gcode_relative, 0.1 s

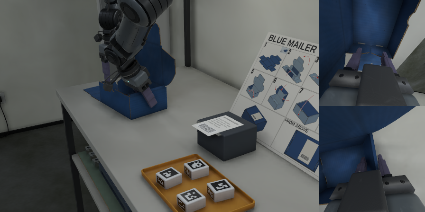R 368 -24 43, 45 5 -89, 13 -99 0, 36. L 329 166 86, -1 0 -100, -99 -11 1, 60. Base. Camera -128 -1113 511, 41 83 -38, 89 -46 -4

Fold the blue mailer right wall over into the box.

T1 G91 G1 X2.3 Y-3.3 Z0.0 A-0.3 B-1.8 C-0.2 S17.3
T2 G91 G1 X0.0 Y0.0 Z0.0 A0.0 B0.0 C0.0 S60.2
